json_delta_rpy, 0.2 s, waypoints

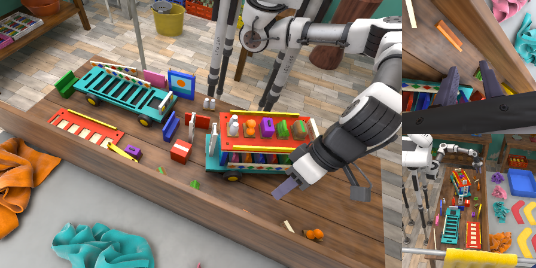R 752 168 246, 29 -26 -92, 76 -53 39, 32. Base. Camera 994 21 721, -55 -13 -82, -32 94 6

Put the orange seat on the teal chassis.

{"arm": {"position": {"x": 1.5, "y": 0.0, "z": -3.3}, "rotation": {"roll": 0.3, "pitch": -1.0, "yaw": 10.0}}}
